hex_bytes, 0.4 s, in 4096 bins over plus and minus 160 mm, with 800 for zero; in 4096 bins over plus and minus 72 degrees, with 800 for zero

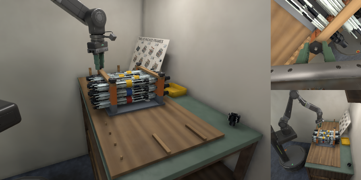R -179 177 761, 0 100 0, -34 0 -94, 30. Base. Camera 343, 0 37 93, 100 -1 0

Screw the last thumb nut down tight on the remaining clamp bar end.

8018048017FF807C5EFFF800800800
